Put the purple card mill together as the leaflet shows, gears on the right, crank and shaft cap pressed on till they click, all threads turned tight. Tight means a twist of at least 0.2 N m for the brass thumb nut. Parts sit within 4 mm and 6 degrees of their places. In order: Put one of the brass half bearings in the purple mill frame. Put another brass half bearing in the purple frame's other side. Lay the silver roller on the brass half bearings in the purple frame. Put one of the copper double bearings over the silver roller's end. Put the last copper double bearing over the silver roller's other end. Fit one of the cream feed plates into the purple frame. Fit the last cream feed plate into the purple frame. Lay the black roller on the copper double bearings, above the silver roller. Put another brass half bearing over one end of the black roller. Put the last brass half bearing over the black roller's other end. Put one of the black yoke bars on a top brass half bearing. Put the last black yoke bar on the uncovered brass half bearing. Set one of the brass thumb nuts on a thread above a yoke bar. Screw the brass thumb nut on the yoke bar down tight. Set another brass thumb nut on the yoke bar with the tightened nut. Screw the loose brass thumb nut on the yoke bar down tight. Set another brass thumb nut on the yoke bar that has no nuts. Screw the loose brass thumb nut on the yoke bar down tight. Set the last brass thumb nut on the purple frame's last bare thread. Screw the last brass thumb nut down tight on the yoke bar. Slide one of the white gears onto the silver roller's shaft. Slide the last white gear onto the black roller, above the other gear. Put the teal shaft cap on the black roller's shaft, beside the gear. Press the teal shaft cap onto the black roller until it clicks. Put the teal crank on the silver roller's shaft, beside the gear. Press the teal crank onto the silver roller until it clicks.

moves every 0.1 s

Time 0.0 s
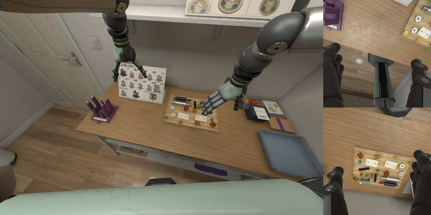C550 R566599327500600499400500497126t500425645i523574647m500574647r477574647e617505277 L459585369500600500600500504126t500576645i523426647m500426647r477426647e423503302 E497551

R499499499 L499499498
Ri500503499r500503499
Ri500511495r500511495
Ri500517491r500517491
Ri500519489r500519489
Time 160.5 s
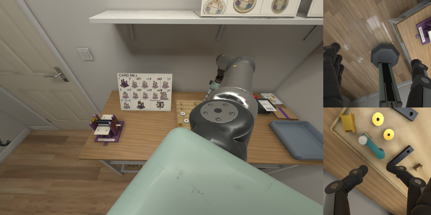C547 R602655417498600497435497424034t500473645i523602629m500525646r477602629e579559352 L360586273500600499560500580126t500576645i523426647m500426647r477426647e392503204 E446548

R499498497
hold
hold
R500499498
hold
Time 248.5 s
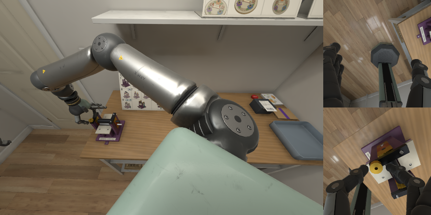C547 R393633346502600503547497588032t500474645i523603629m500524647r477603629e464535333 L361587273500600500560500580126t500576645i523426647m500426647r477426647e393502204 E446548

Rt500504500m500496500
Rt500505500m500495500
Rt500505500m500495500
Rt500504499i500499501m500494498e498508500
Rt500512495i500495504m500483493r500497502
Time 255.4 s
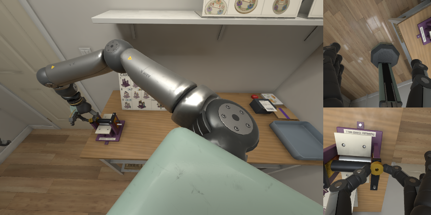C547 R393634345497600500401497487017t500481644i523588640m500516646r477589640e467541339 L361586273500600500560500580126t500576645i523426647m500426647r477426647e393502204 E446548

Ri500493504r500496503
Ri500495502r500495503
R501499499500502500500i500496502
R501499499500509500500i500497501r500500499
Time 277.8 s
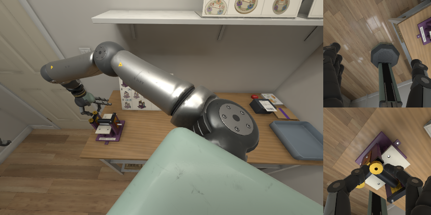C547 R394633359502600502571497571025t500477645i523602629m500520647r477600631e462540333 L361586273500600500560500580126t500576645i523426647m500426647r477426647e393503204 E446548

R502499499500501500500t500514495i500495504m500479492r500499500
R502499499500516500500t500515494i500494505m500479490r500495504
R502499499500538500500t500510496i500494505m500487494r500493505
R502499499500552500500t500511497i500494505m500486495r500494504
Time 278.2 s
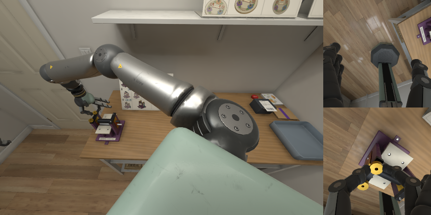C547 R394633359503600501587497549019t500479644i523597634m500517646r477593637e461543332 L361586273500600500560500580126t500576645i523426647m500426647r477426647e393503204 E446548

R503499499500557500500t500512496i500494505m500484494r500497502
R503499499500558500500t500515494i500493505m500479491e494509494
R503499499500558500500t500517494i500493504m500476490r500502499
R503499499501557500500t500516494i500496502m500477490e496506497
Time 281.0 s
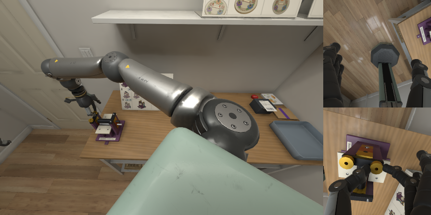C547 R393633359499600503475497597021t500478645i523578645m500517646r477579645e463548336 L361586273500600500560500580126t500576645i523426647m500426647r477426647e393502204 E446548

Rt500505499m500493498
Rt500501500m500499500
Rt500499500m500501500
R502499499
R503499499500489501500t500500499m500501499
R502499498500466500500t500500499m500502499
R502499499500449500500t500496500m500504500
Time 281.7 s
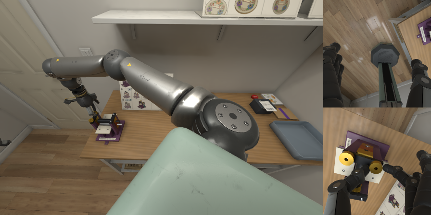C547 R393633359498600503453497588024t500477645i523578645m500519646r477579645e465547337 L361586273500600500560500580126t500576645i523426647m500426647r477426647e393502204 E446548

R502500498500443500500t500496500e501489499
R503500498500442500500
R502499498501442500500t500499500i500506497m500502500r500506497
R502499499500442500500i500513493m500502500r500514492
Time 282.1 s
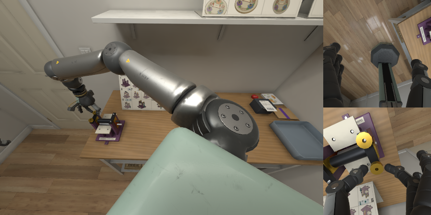C547 R393633359497600501402497521031t500474645i523579644m500522646r477579645e466541338 L361586273500600500560500580126t500576645i523426647m500426647r477426647e393502204 E446548

R502499499500442500500i500514492r500514492
R502499498500442500500i500513492r500513491e495491492
R502499498500444500500i500511492r500511492
R502499499500445500500i500509493r500510492
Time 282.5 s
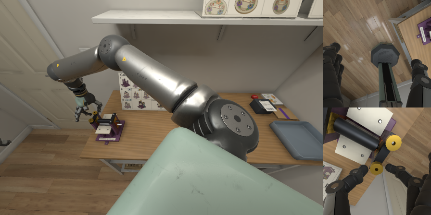C547 R393633359498600498421497438032t500474645i523595635m500523646r477595635e466537336 L361586273500600500560500580126t500576645i523426647m500426647r477426647e393502204 E446548

R502499499501445500500i500507495e494502493
R502499499501446500500e493508494
R502500500500446500500i500503498r500502498e493511495
R502500500500445500500e492509493
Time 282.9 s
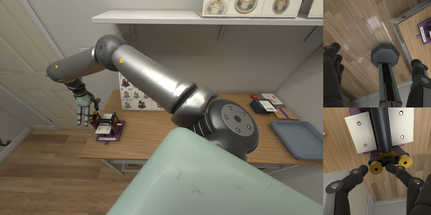C547 R394633359499600497493497400032t500474645i523602630m500524646r477600631e464537335 L361586273500600500560500580126t500576645i523426647m500426647r477426647e393502204 E446548

R502500499501445500500r500503497e492510493
R502499499501445500500e492510493
R503499499500445500500e491511491
R503499499500445499500e492511493
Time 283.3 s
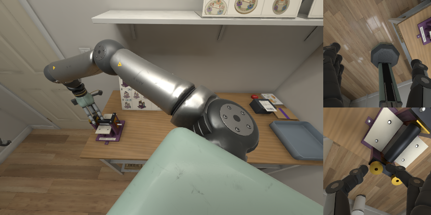C547 R394633359502600497569497428032t500474645i523603629m500524646r477600631e462539333 L361586273500600500560500580126t500576645i523426647m500426647r477426647e393502204 E446548

R502499500501444500500e494511495
R502499500501443500500e495507495
R503500499500442500500e495506494
R502499499500442500500e497504497
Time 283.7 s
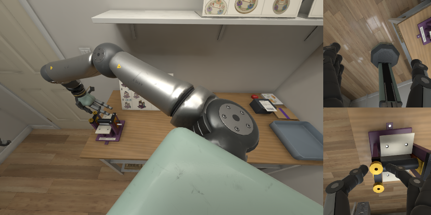C547 R394633359503600500600497505032t500474645i523603629m500524646r477600631e462541332 L361586273500600500560500580126t500576645i523426647m500426647r477426647e393502204 E446548

R502499499500442500500e499504500
R502499499501445500500e498503498
R503500500501464500500
R502499500500487500500
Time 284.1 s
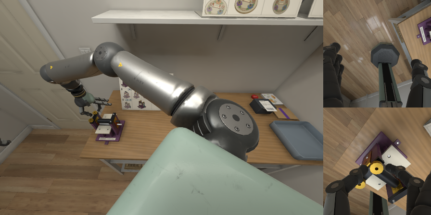C547 R394633359502600503570497572032t500474645i523603629m500524646r477600631e463540333 L361586273500600500560500580126t500576645i523426647m500426647r477426647e393502204 E446548

hold
hold
Rt500502500r500502498
Rt500505500m500496501
Rt500505500
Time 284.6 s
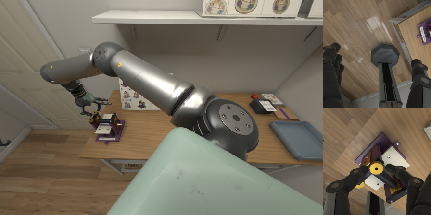C547 R394633359502600502568497573030t500475645i523603629m500523646r477600632e462540333 L361586273500600500560500580126t500576645i523426647m500426647r477426647e393502204 E446548

Rt500505500m500496500
Rt500504499m500495498
R502499499500504500500t500511496i500497502m500484494r500500499
R503499499500524500500t500517493i500494505m500476489r500497503
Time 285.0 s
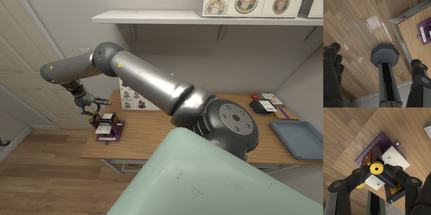C547 R394633359502600502569497572023t500478645i523602629m500519646r477600632e462541333 L361586273500600500560500580126t500576645i523426647m500426647r477426647e393502204 E446548

R503499499500546500500t500518493i500494505m500476489r500494504
R503499499500555500500i500494505r500494504
R503499499500557500500t500518493i500494505m500477490r500494504e492513492
R503499499500558500500i500493505r500493504
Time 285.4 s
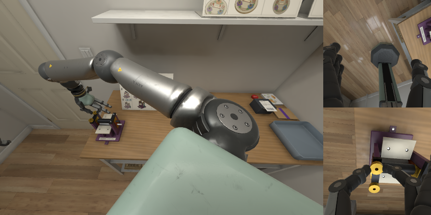C547 R394633359503600500600497503019t500480644i523595636m500517645r477592637e460546332 L361586273500600500560500580126t500576645i523426647m500426647r477426647e394502204 E446548

R503498499500558500500t500517493i500493505r500493504e495506495
R503499499500557501500t500516494i500496503m500478490r500493504
R503499499500557500500t500515494i500496503m500479491r500493504e498505500
R503498499500556500500t500514495i500498501m500480492r500493504
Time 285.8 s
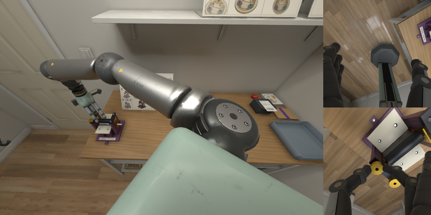C547 R393633359502600497566497425019t500481644i523589640m500517646r477584642e460547332 L361586273500600500560500580126t500576645i523426647m500426647r477426647e394502204 E446548

R503498498500555500500t500513495i500499500m500481492r500494503
R503499498500556500500t500512496i500501499e500505503
R503499498500555500500m500483493
R503498498500555501500t500511496
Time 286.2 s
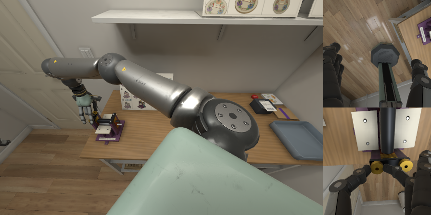C547 R393633359500600497488497401019t500480645i523584643m500517646r477578645e462549334 L361586273500600500560500580126t500576645i523426647m500426647r477426647e394502204 E446548

R503499499500557501500m500484494r500499500
R502499499500557500500t500511496
R502498499500558500500e499504499
R502499499500557500500t500510496m500485494
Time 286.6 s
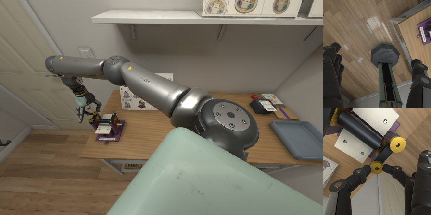C547 R393633359497600498417497444019t500480645i523584643m500517646r477577645e464551337 L361586273500600500560500580126t500576645i523426647m500426647r477426647e393502204 E446548

R502499499500558501500e501502501
R502499499500558501500m500486495
R502498499500557501500t500511496m500485494e498500497
R502498499500557500500t500512496e495498494 Le501503505
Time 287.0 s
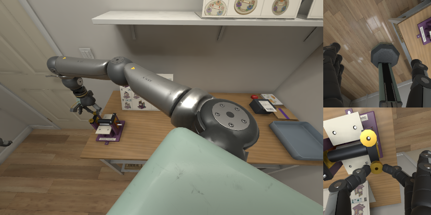C547 R393634359497600501404497528019t500480645i523584643m500517646r477577645e465553338 L361588273500600499560500580126t500576645i523426647m500426647r477426647e393503204 E446548

R502499499499558500500e493497493
R502498499500558501500e495494493
R502498499500556501500e495490492
R502498499500538500500
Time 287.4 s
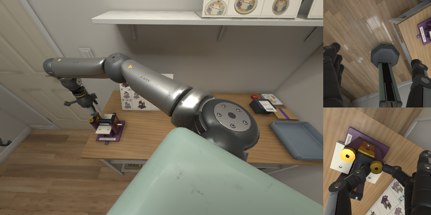C547 R393634359499600503459497591019t500480645i523584643m500516646r477577645e464549337 L361587273500600500560500580126t500576645i523426647m500426647r477426647e393503204 E446548

R502498499500515500500e495498494
hold
hold
R502499499500500500500t500510497m500488496
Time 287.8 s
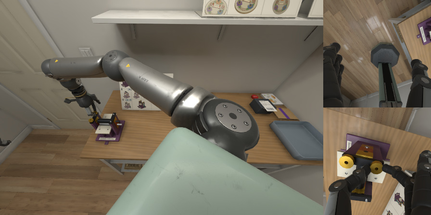C547 R393633359499600503472497596019t500480645i523584643m500516646r477577645e464547337 L361586273500600500560500580126t500576645i523426647m500426647r477426647e393502204 E446548

Rt500504499i500502499m500495499
Rt500499500i500501500m500501500
R502499499500496500500
R502499499500476500500
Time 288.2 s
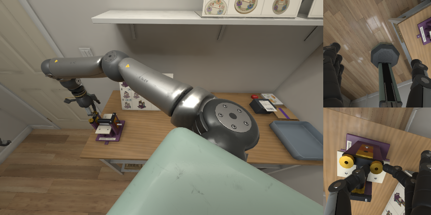C547 R393633359499600503470497595022t500478645i523585643m500518646r477577645e464547336 L361586273500600500560500580126t500576645i523426647m500426647r477426647e393502204 E446548

R502499499500454500500t500499500i500499500m500501500
R503499499500444500500t500498500i500503498m500503500r500505498
R503499499500442500500t500496500i500502499m500504500e501489499
R502500498500443500500t500497500i500504498r500504498
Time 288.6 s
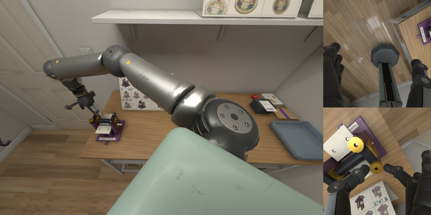C547 R393633359497600501411497546027t500476645i523586642m500520646r477581644e466543338 L361586273500600500560500580126t500576645i523426647m500426647r477426647e393502204 E446548

R502499498500443500500i500509494m500503500r500511494
R502499498500443500500r500514492
R502499499500443500500i500512491m500502500r500513491
R502499499500444500500r500511492e495490491
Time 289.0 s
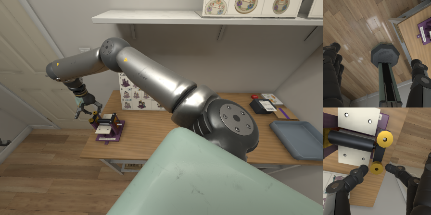C547 R393633359497600499407497462032t500474645i523595636m500523646r477595636e466538337 L361586273500600500560500580126t500576645i523426647m500426647r477426647e393502204 E446548

R502499499500444500500i500507494r500505496e495495492
R502499499500444500500r500508493e494502493
R502500499500445500500i500504497r500504496e493508494
R502499499501446500500r500503497e493508494
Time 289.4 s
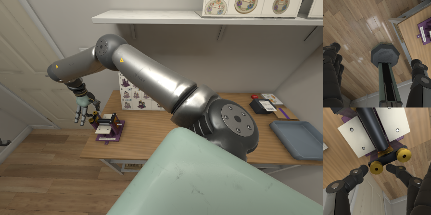C547 R394633359499600497467497406032t500474645i523600631m500524646r477600631e465537335 L361586273500600500560500580126t500576645i523426647m500426647r477426647e393502204 E446548

R502500499501446500500r500503497e493509494
R502499499500445500500r500502498e492510493
R502499499500445500500e492510493
R502499500500445500500e492511493
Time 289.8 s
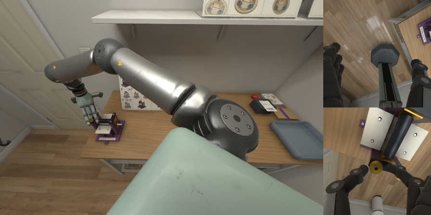C547 R394633359501600497548497412033t500474645i523602629m500524646r477598633e463539333 L361586273500600500560500580126t500576645i523426647m500426647r477426647e393502204 E446548

R503500500500446500500e492511492
R503500499501445500500r500503498e494508494
R502499499501443500500r500505495e495508496
R502499499500442500500r500504496e495509496
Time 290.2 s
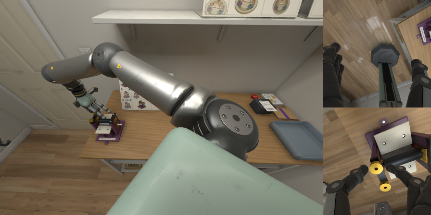C547 R394633359503600499597497477033t500474645i523602629m500524646r477599632e462541332 L361586273500600500560500580126t500576645i523426647m500426647r477426647e394502204 E446548

R502499499500442500500r500503497e496506496
R502499500500443500500e498503498
R503499500501442500500e499502499
R503499499501455500500
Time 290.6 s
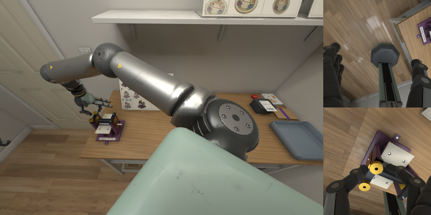C547 R394633359502600502580497560033t500474645i523602629m500524646r477602629e462541333 L361586273500600500560500580126t500576645i523426647m500426647r477426647e394502204 E446548

R502499499500479500500
R502499499500495500500
hold
hold
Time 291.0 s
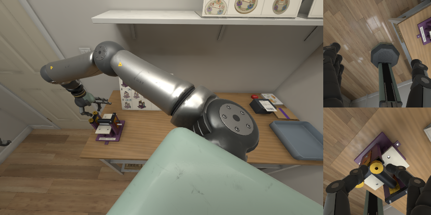C547 R394633359502600503567497574033t500474645i523602629m500524646r477602629e462540333 L361586273500600500560500580126t500576645i523426647m500426647r477426647e393502204 E446548

Rt500504500m500497501
Rt500506500m500496501
Rm500496500
Rt500502499m500498499
Rt500508497i500498502m500488496r500498502
